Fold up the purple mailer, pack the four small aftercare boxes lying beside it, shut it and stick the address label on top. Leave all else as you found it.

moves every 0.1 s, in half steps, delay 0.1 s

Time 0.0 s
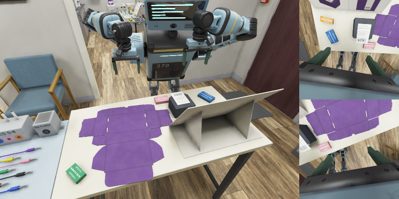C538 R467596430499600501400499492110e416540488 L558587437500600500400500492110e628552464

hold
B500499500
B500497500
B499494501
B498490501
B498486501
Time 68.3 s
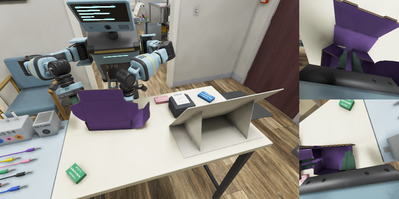C538 R409622385528588462404523483000e328588444 L469639398500600499508499400015e520576456

hold
hold
R505522496487506501540
R511542495473510504540
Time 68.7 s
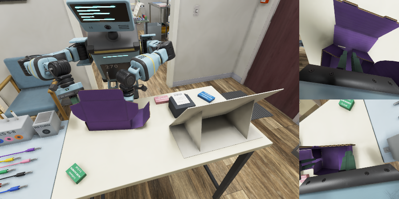C538 R409623385528588461404523483000e328588444 L469639398500600499508499400015e520576456

R519550493469508504540
R524550491468506502540
R524546491469504504500
R521542493469506505505
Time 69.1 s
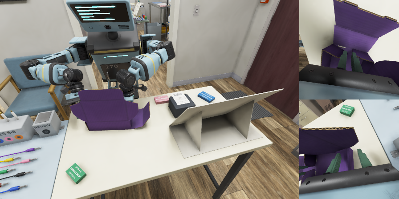C538 R413634383523576440403516484058e328593444 L469639398500600499508499400015e520576456

R514534496478506506500
R508526498490506507488
R504526500497508508500e519500489
R498530501501510511484e525502488
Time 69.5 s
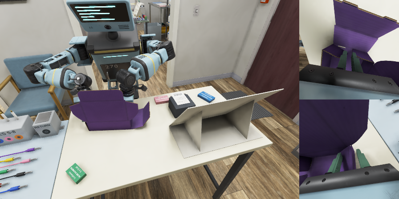C538 R417639383517568428401510487045e332599442 L469639398500600499508499400015e520576456

R498532501504512514500e531506486
R491534500506514517476e531504486
R491534500505510520500
R496536500506504522491
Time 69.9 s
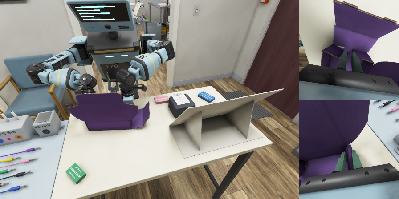C538 R416640383504567426400502496014e337598439 L469639398500600499508499400015e520576456

R500536500507502519494
R498536501507502515500
R500538500
R501540502
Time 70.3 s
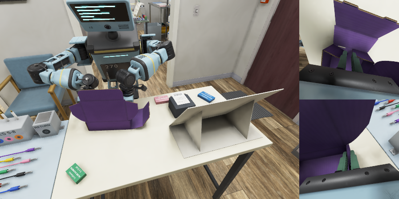C538 R415641383499567426400495496010e340597438 L469639398500600499508499400015e520576456

hold
R503540501
hold
hold
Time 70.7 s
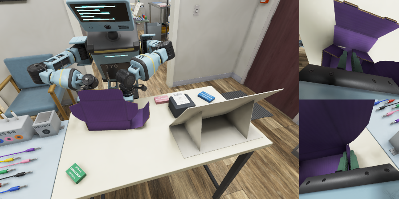C538 R415641383500567426400496497009e340597438 L469639399500600499508499400015e520576456

hold
hold
R503530501 L502498499
R503522501 L503484496504502500507
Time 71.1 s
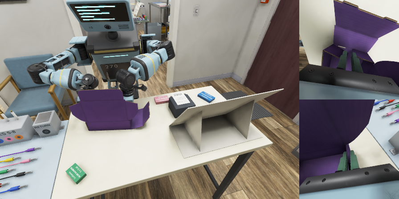C538 R415641383499567426400495497009e340597438 L469639399501600499508499400015e520576456

R503520501 L504478489503506501500
L503482488500510500500
L502490490
hold
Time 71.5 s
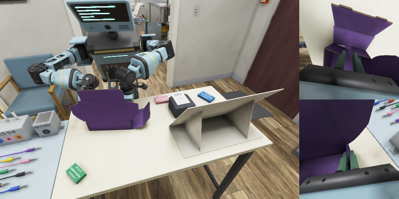C538 R416641384499567426400496497008e341597438 L470635397500600500503500400022e519575456

hold
hold
hold
hold
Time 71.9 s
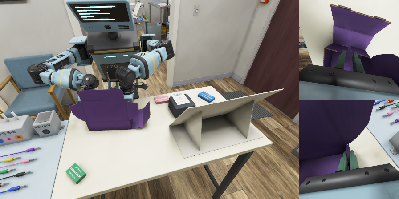C538 R416641384499567426400496497008e341597438 L470635397501600500503500400022e519575456

L502512495500502500503
R498520501506500508503 L504520494
R500522500508500507500 L503522496
R503518496506500504500 L503520496
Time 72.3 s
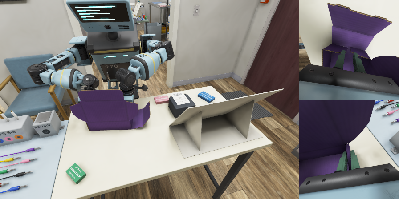C538 R416642384499568426400495497011e341598438 L470636396500600499502499400025e519576456

R503510496 L502524499
R503514496 L502526499
R503514496 L502526499
R503512496504500503494
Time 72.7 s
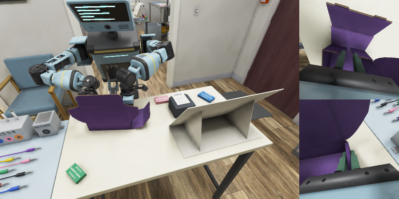C538 R416644384498568427400494497012e341599437 L470637396500600499502499400024e519576456

R501510497502500504500
R501508497502498504500
R500512496502500508500
R500514496
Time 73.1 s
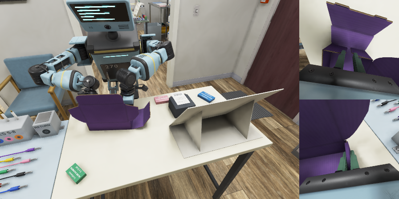C538 R416644384499568427400495496009e341599437 L470637396501600499502499400024e519576456

R500518496
R498522496501500513510
R498526496501500517500e523498492
R496528495501500522512e524494491
R492516493500502524500
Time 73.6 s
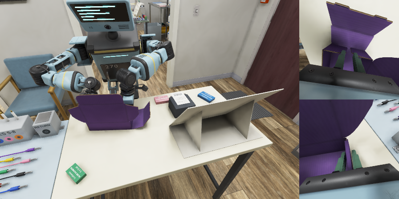C538 R416646384496569428401490496022e342599437 L470637396500600498502498400024e519576456

R489520494499502527500
R492526493498502519500
R495532494497502508507
R495538494
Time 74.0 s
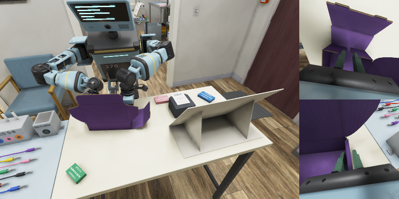C538 R415646384488568428403478496023e346597436 L470637396500600498502498400024e519576456

R497542493 L502526499504500500500
hold
R497538493496502502500
R501524493495502489500
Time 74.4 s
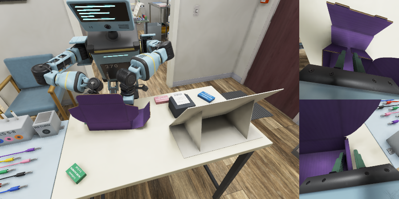C538 R415647384488570429402478496030e347598436 L470637396500600499503499400024e519577456

R503512492493502479500
R502508490491502485500
R498508492492500493500
hold
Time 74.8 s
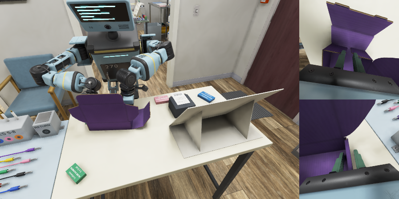C538 R416647384495570429401490496030e343599437 L470637396500600499503499400023e519577456

hold
L500524500502500499495
L499524498502500499489
L496526497
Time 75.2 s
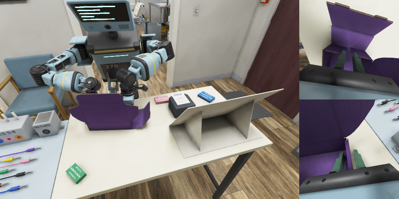C538 R416646384496570428401490496030e343599437 L470637396500600499503499400022e519577456

L496520497
L496520497
hold
hold
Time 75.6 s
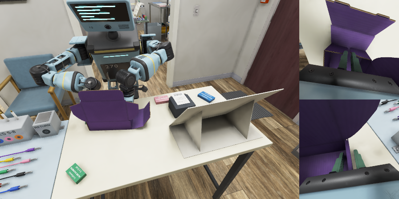C538 R416646384496570428401490496030e343599437 L470638396501600499503499400012e518577456

hold
L496516497
L492512497
L486510498
L481508498
L486502498
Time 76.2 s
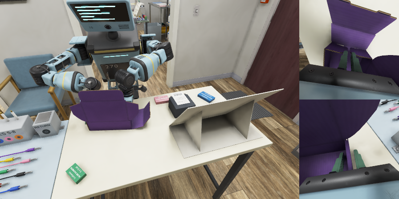C538 R416647384496570428401490496030e343599437 L468638396501600499503499400012e517577455

L494492496
L498472496
L501458497501502502503
L512468497500506500500
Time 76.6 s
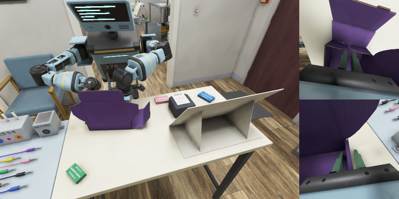C538 R416647384496570428401490496030e343599437 L467635396501600500503500400012e515576455

L524484495500514500500
L531492496500524500500
L531492496498532501495
L531492495498536501500
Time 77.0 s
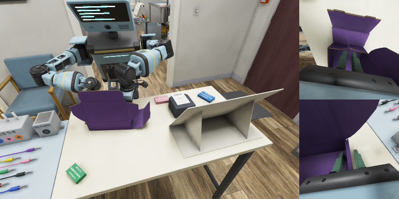C538 R416647384496570428401490496030e343599437 L471630396500600499492500400015e518574457

L531492495498536501500
L531494495500536500500
L531496495500536500500
L530496493498536501500
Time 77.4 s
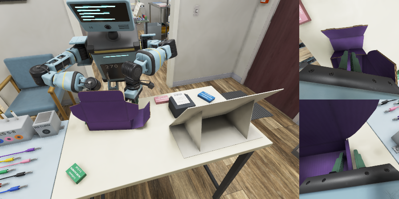C538 R416647384496570428401490496030e343599437 L477628395499600498468498405010e524574458

L530496493498536501500
L531498495500534500500
L531500495500534500500
L532500492498536501500e517498508
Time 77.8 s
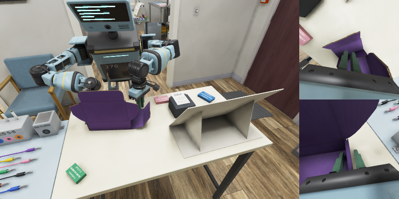C538 R416647384496570428401490496030e343599437 L484626394498600497441497419010e528575460

L532500492498536501500
L532500492498536501500
L532502492498536501500
L530502493500536500500
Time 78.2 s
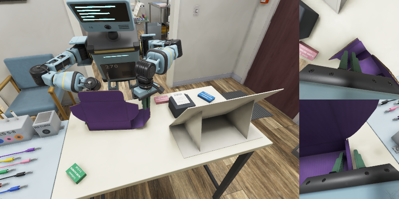C538 R416647384496570428401490496030e343599437 L492626393497600496421495439010e532575461

L531502495500536500500
L530502493498536501500
L530506493498536501500
L525516493498536501500
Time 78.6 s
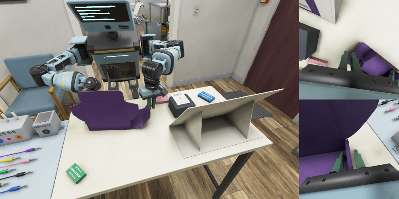C538 R416647384496570428401490496030e343599437 L498626392495600496407494463010e535577463

L519524493498536501500
L512528492498534501500
L506528493498532501500
L502520495500520500500
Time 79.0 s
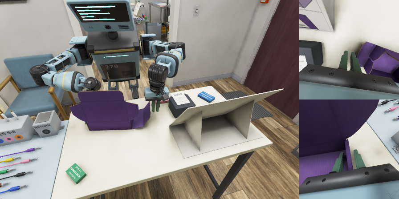C538 R416647384496570428401490496030e343599437 L503629391494600496401493486010e537580463

L501508497500508500500
L499502498
hold
hold
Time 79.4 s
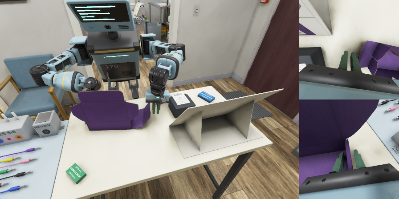C538 R416647384496570428401490496030e343599437 L503633390493600496400493499010e538582463

L490522498499500512500
L477532498494502525512
L453504493482502524500
L431466490473502517531e518488511
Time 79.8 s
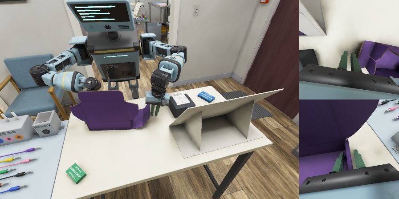C538 R416647384496570428401490496030e343599437 L500636390482598493402482500019e540585464

L433460489468502508500e511476510
Re502500499 L448476489470500501528e512486512
L458492486470500501500e510496507
L463498486471500500500
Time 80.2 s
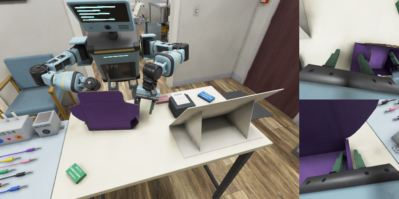C538 R416647384496570428401490496030e343599437 L486629388477593471403478506063e544582467

R497512495 L476502491482500499500
L491502495494500501500
L498504496498500501500
hold
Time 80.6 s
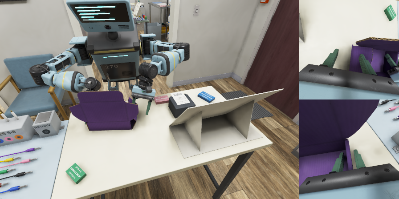C538 R416647384496570429401490496030e343599437 L482629387477589460403478508064e545582468

hold
hold
hold
L482510491487500500512
L463520482473500499510
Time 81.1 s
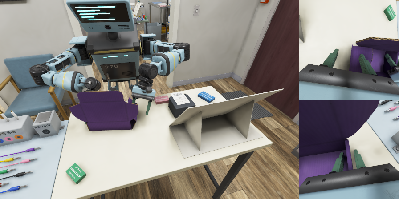C538 R416647384496570429401490496030e343599437 L482629387477588459403478509067e545582468

L453528484469500499500
L455532488468500497491
L467532491469498495500
L481528493472494491490
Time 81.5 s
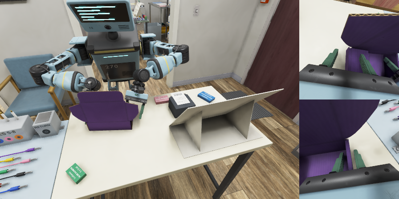C538 R416647384496570429401490496030e343599437 L472635384478576439403482513066e544585467

L489524496480490490500
L496528500492490488486
L498528501498488486500
L504528500500486487483
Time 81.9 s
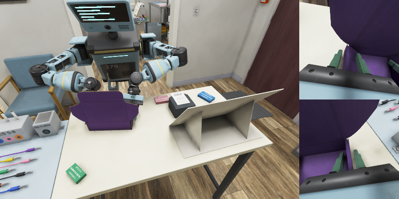C538 R416647384496570429401490496030e343599437 L469639384487569428401490509042e542588464

L503524501501488488500
L504520498502488486479
L506514499503492483500
L511514499503494479490
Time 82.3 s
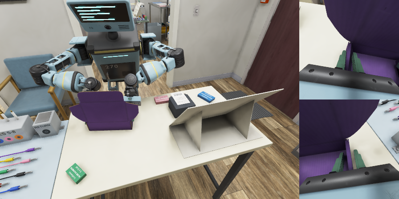C538 R416647384496570429401490496030e343599437 L469642385498569428400498501018e537589461

L511516499501496479491
L510518498501498479492
L510520498502498481492
L508524498
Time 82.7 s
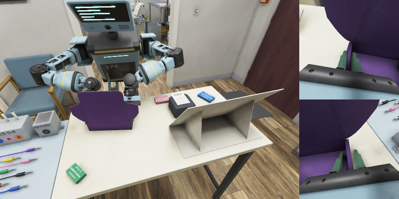C538 R416646384496570428401490496030e343599437 L470642385501568427400502500014e535588461

L505528497503496483500
L504532498504498485500
L505536497503498483500
L506538499504496480512
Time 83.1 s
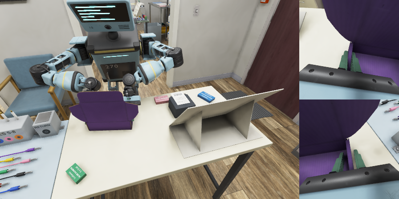C538 R416647384496570428401490496030e343599437 L470642385505568427400507500010e534588460

L510542498503496474500
L515538495502496471500
L513524494501498479500
L508532494499498489507e483504492
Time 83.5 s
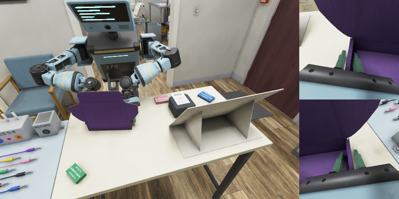C538 R416647384496570428401490496030e343599437 L471645385514568428402520500022e530587458

L508538494
L506542495
hold
L506538493496498500500
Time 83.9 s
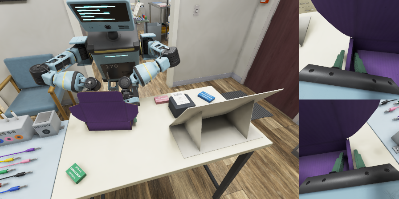C538 R416647384496570428401490496030e343599437 L471646385516569429403523501029e528586458

L503524492494498511500
R497510495497500499500 L498508492493496523500
R499496494498502490500 L498492492493496528500
R501482493498502481500 L498480490492498526500
